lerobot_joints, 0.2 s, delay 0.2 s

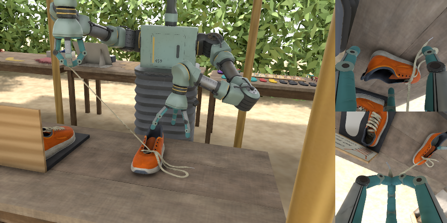R joints 105 31 -81 63 150 -143 7, 596 -259 377, 0 0 -100, 13 99 0, 0, tips 0 -6 134, 5 5 135, -6 5 134. L joints 56 27 -64 124 112 -131 13, 397 67 111, 8 -14 -99, 50 86 -8, 142, tips 0 82 147, 72 -41 147, -71 -41 147. Torso joints 391. Base. Camera 1448 171 535, -94 -11 -32, -13 99 5
{"right_j1.pos": 105.0, "right_j2.pos": 30.7, "right_j3.pos": -81.1, "right_j4.pos": 62.5, "right_j5.pos": 150.2, "right_j6.pos": -142.7, "right_j7.pos": 7.1, "right_grip.pos": 0, "right_thumb_x.pos": 0.0, "right_thumb_y.pos": -5.7, "right_thumb_z.pos": 134.2, "right_index_x.pos": 5.5, "right_index_y.pos": 4.8, "right_index_z.pos": 134.6, "right_middle_x.pos": -6.1, "right_middle_y.pos": 4.8, "right_middle_z.pos": 133.9, "left_j1.pos": 55.9, "left_j2.pos": 27.1, "left_j3.pos": -64.5, "left_j4.pos": 124.3, "left_j5.pos": 112.0, "left_j6.pos": -131.3, "left_j7.pos": 12.7, "left_grip.pos": 100, "left_thumb_x.pos": 0.0, "left_thumb_y.pos": 82.4, "left_thumb_z.pos": 147.1, "left_index_x.pos": 71.6, "left_index_y.pos": -41.2, "left_index_z.pos": 146.6, "left_middle_x.pos": -71.4, "left_middle_y.pos": -40.9, "left_middle_z.pos": 146.6, "t1.pos": 391.2, "forward.pos": 0.0, "left.pos": 0.0, "turn_left.pos": 0.0}

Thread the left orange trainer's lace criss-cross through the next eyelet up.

{"right_j1.pos": 112.0, "right_j2.pos": 28.1, "right_j3.pos": -86.3, "right_j4.pos": 49.1, "right_j5.pos": 155.8, "right_j6.pos": -148.0, "right_j7.pos": 8.0, "right_grip.pos": 0, "right_thumb_x.pos": 0.0, "right_thumb_y.pos": 1.0, "right_thumb_z.pos": 129.5, "right_index_x.pos": -1.5, "right_index_y.pos": -0.8, "right_index_z.pos": 128.2, "right_middle_x.pos": 1.2, "right_middle_y.pos": -0.5, "right_middle_z.pos": 128.3, "left_j1.pos": 55.9, "left_j2.pos": 27.1, "left_j3.pos": -64.4, "left_j4.pos": 124.3, "left_j5.pos": 111.9, "left_j6.pos": -131.3, "left_j7.pos": 12.5, "left_grip.pos": 100, "left_thumb_x.pos": 0.0, "left_thumb_y.pos": 82.6, "left_thumb_z.pos": 146.7, "left_index_x.pos": 72.1, "left_index_y.pos": -41.8, "left_index_z.pos": 146.2, "left_middle_x.pos": -72.1, "left_middle_y.pos": -40.3, "left_middle_z.pos": 146.6, "t1.pos": 391.4, "forward.pos": 0.0, "left.pos": 0.0, "turn_left.pos": 0.0}
